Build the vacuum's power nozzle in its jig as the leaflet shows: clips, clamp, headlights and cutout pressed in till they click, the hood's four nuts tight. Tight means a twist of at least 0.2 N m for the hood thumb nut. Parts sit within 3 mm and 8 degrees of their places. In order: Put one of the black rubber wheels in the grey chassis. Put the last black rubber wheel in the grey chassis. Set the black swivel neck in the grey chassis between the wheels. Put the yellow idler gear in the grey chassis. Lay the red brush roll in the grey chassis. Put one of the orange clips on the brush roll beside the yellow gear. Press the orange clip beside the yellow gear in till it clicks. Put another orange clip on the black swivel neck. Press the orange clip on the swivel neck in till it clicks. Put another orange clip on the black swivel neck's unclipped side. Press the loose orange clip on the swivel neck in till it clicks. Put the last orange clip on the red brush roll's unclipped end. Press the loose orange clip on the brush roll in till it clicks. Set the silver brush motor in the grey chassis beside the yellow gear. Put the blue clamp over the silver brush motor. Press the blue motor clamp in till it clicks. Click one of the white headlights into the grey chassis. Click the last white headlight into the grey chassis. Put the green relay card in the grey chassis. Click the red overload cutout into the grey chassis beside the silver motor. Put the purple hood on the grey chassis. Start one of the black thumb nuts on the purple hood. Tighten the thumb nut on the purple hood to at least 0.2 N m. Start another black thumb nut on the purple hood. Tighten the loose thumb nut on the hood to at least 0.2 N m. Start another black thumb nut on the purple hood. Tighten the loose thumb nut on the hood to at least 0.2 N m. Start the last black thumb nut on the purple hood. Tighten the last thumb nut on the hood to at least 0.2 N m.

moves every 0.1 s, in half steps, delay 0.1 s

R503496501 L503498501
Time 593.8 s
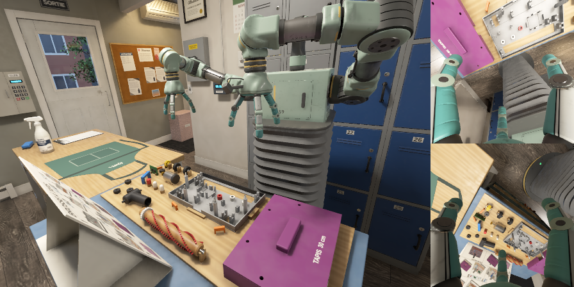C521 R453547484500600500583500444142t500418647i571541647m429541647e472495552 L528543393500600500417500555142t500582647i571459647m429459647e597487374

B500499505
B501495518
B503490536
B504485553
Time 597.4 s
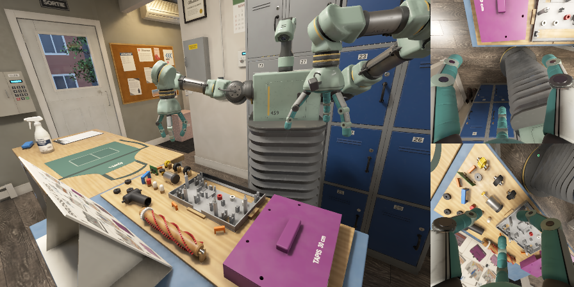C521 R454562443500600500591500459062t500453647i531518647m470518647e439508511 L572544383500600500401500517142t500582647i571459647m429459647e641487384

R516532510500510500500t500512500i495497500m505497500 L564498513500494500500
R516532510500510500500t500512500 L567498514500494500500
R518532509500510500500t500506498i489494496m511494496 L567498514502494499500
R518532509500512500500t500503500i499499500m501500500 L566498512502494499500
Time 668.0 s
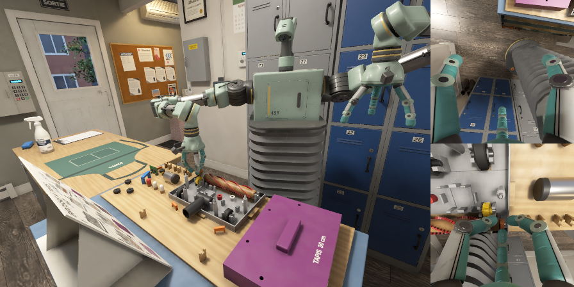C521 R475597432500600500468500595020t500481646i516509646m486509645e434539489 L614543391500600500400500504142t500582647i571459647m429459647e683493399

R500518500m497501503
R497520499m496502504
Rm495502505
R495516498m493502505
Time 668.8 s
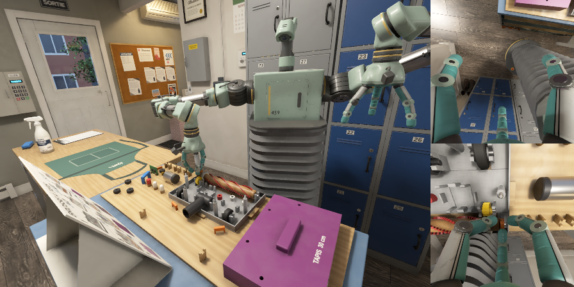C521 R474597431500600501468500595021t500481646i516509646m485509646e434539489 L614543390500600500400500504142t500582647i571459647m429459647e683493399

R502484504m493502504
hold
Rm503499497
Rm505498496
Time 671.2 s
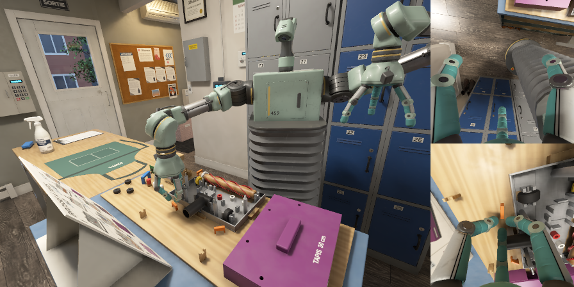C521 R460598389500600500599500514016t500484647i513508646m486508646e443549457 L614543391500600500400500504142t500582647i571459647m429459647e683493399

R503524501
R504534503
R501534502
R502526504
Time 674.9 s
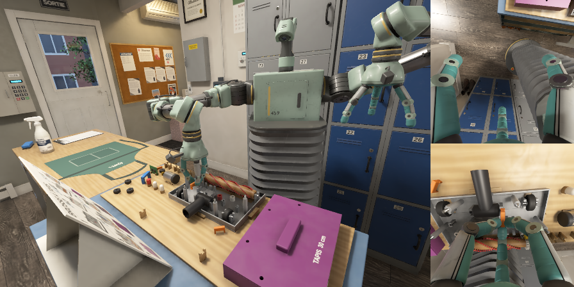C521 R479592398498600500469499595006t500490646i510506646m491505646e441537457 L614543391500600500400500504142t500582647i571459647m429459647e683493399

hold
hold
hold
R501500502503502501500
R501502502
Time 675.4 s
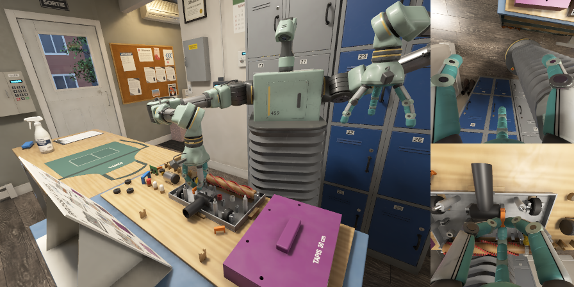C521 R480595399498600500463500593006t500490646i510506646m491505646e441538457 L614543391500600500400500504142t500582647i571459647m429459647e683493399

R503506501
R503508501503500501500i490492493
R504510503
R502508504t500506497i492494495m507497496
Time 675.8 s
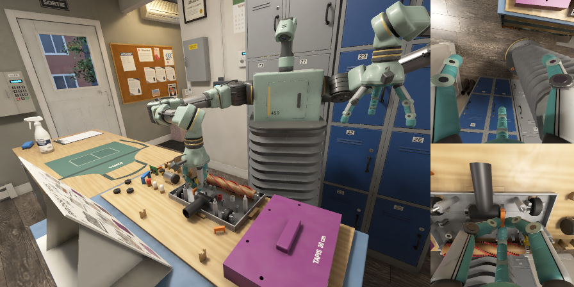C521 R480596399498600501464498593006t500490646i510506646m491505646e441538456 L614543390500600500400500504142t500582647i571459647m429459647e683493399

Rt500502499i497498499m502499499
Rt500499500i501501500m499500500
Rt500498500i502501500m498501500
Rt500497500i503502500m497502500
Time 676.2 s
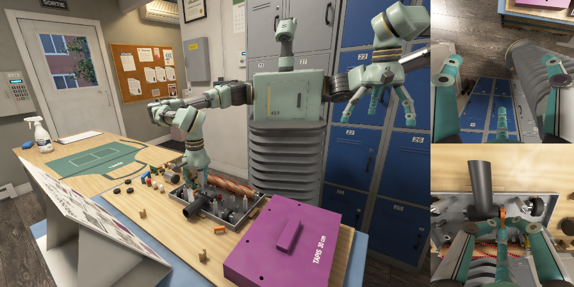C521 R480597399498600502464497593007t500489646i511507646m490506646e441539456 L614543391500600500400500504142t500582647i571459647m429459647e683493399

Rt500495500i503502500m496502500
Rt500492500i505503500m495503500
Rt500491500i503501500
Rt500492501
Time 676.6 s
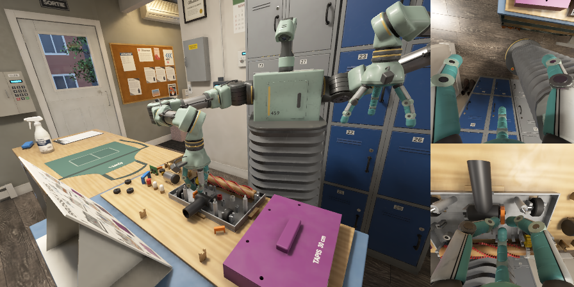C521 R480597399498600502464497593015t500485646i514509646m487508646e441539456 L614543391500600500400500504142t500582647i571459647m429459647e683493399

Rm498501501
hold
R501492502
R501486502500494500500t500498501
R502482504499462498500t500499501
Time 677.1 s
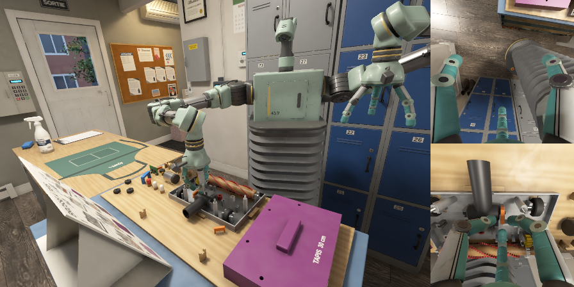C521 R480597399498600502464497593023t500479646i516509646m484509647e441539456 L614543391500600500400500504142t500582647i571459647m429459647e683493399

R503484505499424498500t500502500
R504488507498394496500t500503500
R504492507498382496500
R504496507498382496500t500502500
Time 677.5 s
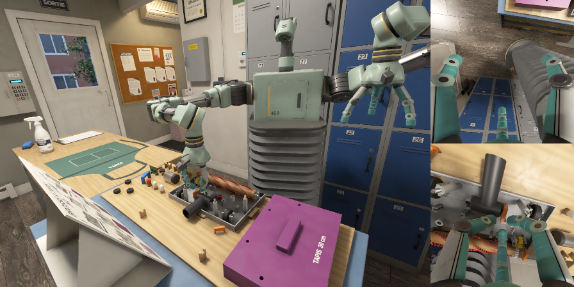C521 R480595399498600501435498576023t500479647i516509646m484510647e441536457 L614543391500600500400500504142t500582647i571459647m429459647e683493399

R504498507499388498500
R503498505499420498500
R502498504499456498500
hold
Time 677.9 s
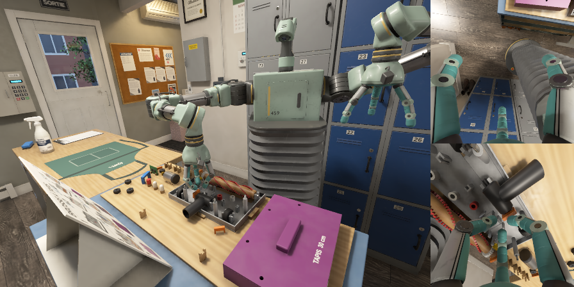C521 R480595400500600500402500521022t500481647i516509646m484510647e440533458 L614543391500600500400500504142t500582647i571459647m429459647e683493399

hold
hold
R501502502
R503508501
R503514501501500502500
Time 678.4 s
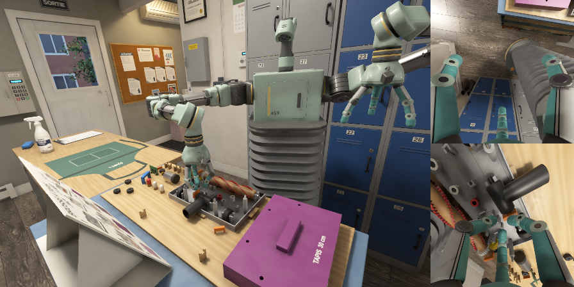C521 R480595400500600500401500515022t500481647i516509646m484510647e440533458 L614543391500600500400500504142t500582647i571459647m429459647e683493399

R503516501
R501514502
R500516504i502500502
R501518506
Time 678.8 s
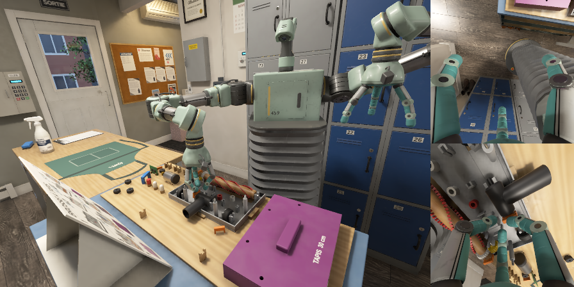C521 R480597400499600499401500515020t500481647i514509645m484510647e440534458 L614543391500600500400500504142t500582647i571459647m429459647e683493399

R501520506i505501503
Ri506501504
hold
R504506507i508502506
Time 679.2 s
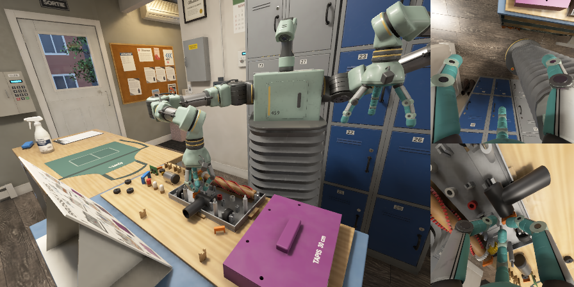C521 R480597399499600498401499515020t500481647i513509644m484510647e440534458 L614543391500600500400500504142t500582647i571459647m429459647e683493399

R504496507i509502506
R504486507i509502506
R501482506i509502505
R499482503
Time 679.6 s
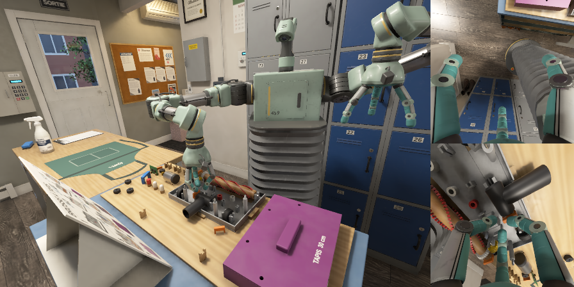C521 R481596400499600499401499515021t500481647i515509647m484510647e440534458 L614543391500600500400500504142t500582647i571459647m429459647e683493399

Ri502501500
Ri496499498
R502496504i495499497
hold
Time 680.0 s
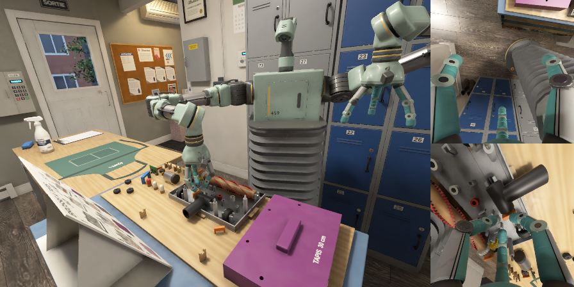C521 R480595400500600500401500515025t500481647i521511649m484510647e440533458 L614543391500600500400500504142t500582647i571459647m429459647e683493399

R500494504
R491474513500504500500
R477452531500510500500t500501500i499499500m501499500
R450448562500520500500t500504498i494497497m505497497
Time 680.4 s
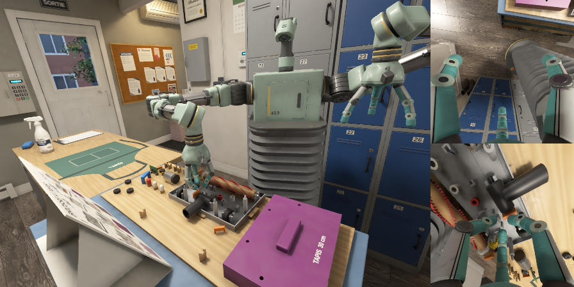C521 R480594401500600500401500516023t500481647i517510647m484510647e440532458 L614543390500600500400500504142t500582647i571459647m429459647e683493399

R426462594500530500500t500503500i497498500m503499500
R406480617500536500500t500503499i496497498m504498498
R398492628500538500500t500505498i494496497m506497497
R394496630500538500500t500500501i500500501m499500501
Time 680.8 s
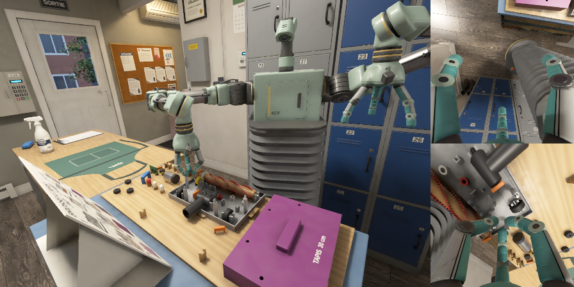C521 R469587413500600500405500530015t500484646i513508646m487508646e435529475 L614543391500600500400500504142t500582647i571459647m429459647e683493399

R394498630502538499500t500499501
R396498629502538499500
R399498630502538499500
R399498630501538502500i501501500
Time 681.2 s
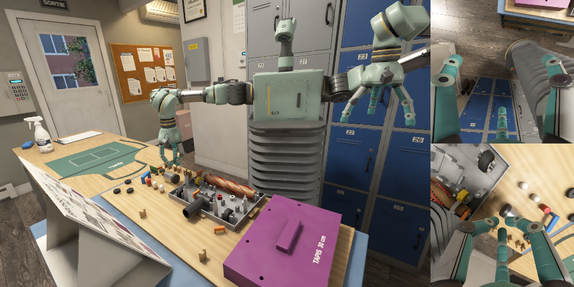C521 R451587435500600500413500550014t500485647i513507647m487508647e435529503 L613543391500600500400500504142t500582647i571459647m429459647e683493399

R398502628501538502500
R401514622501538502500
R409532611501536502500
R437552580501526502500
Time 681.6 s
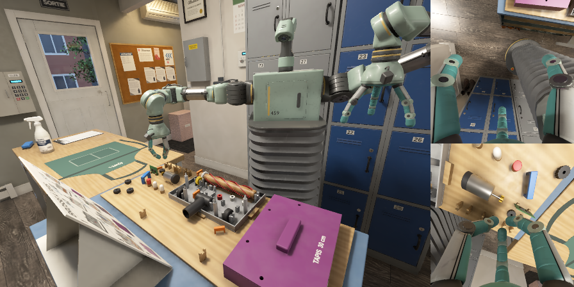C521 R434588456500600500427500568016t500484647i514508647m486508647e441529526 L614543391500600500400500504142t500582647i571459647m429459647e683493399

R464564549501516502500e513510527 Le499500498
R487550520
hold
R501504502
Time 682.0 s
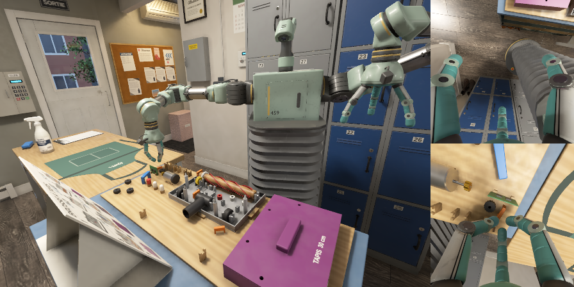C521 R425597467500600500436500577016t500484647i514508647m486508647e444529534 L613543391500600500400500504142t500582647i571459647m429459647e683493399

hold
hold
hold
R503510501
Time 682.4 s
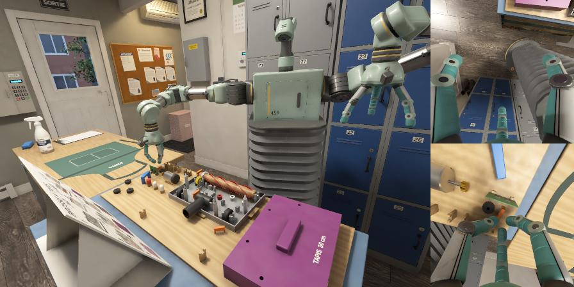C521 R425598467500600500436500577016t500484647i514508647m486508647e444530534 L614543391500600500400500504142t500582647i571459647m429459647e683493399

R504524500500498500500
R504534500
R504534500
R503526501
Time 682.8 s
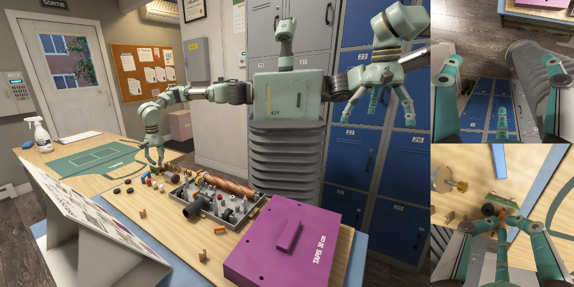C521 R425602467500600501435500576016t500484647i514508647m486508647e444530533 L613543391500600500400500504142t500582647i571459647m429459647e683493399

R504516503
R504506503
hold
R503498501
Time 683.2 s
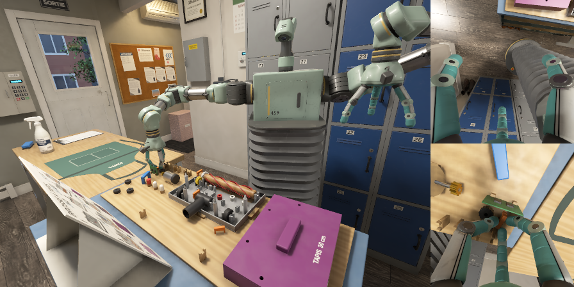C521 R425606467500600500435500576016t500484647i514508647m486508647e444530533 L613543391500600500400500504142t500582647i571459647m429459647e683493399

Rt500504500i496498500m504498500
Rt500505500i495497500m505497500
Rt500501500
R501498502t500499499i495496499m500500499
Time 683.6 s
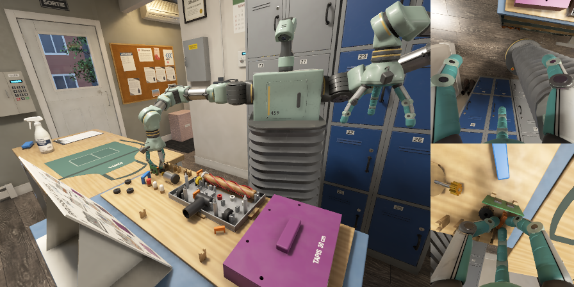C521 R425606467500600500435500576012t500486647i512508647m488507647e444530533 L613543391500600500400500504142t500582647i571459647m429459647e683493399

Rt500499499i494496499
Ri494496499
Ri494496499
Rt500504499i496496497m504497499
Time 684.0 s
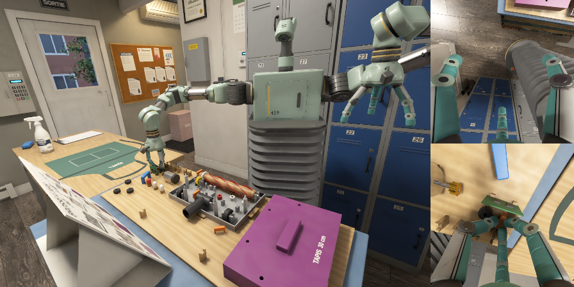C521 R425606467500600500435500576010t500484647i508506648m488507646e444530533 L613543391500600500400500504142t500582647i571459647m429459647e683493399

Rt500507497i493494494m508495496
Rt500510495i491493492m512493494
Ri492493494m508495495
Rt500510495m507495496
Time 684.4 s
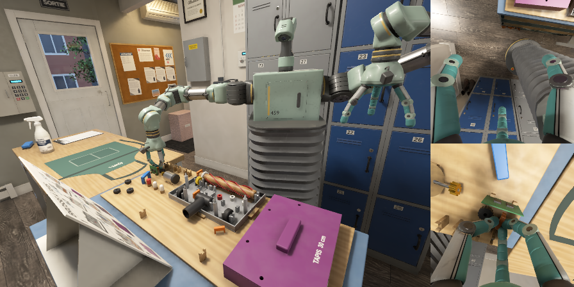C521 R425606467500600500435500576005t500485646i505505646m492505645e444530533 L613543391500600500400500504142t500582647i571459647m429459647e683493399

Rt500509496i493492495m508495496
hold
hold
hold
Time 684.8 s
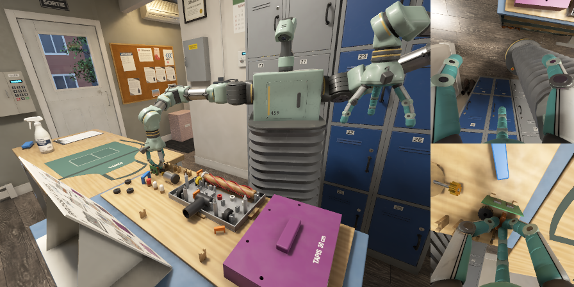C521 R425606467500600500435500576004t500486646i506505646m493505645e444530533 L613543391500600500400500504142t500582647i571459647m429459647e683493399

hold
R504496503
hold
hold
R503496501
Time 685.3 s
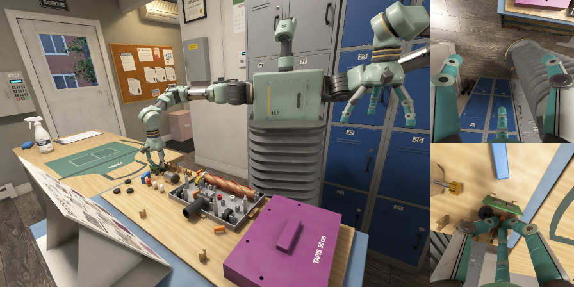C521 R425606467500600500435500576004t500485646i506505646m493505645e444530533 L613543391500600500400500504142t500582647i571459647m429459647e683493399

Ri493492495m507494495
hold
R503492501
R503466501
R505434497
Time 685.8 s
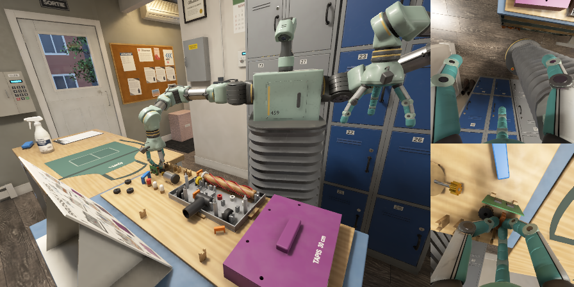C521 R425606467500600500435500576004t500485646i506504646m493505645e444530533 L613543391500600500400500504142t500582647i571459647m429459647e683493399

R514402487499498498500e500492500
R529386468e494496483
R552396441499496498500
R573418413499496498500i494492496m506493495
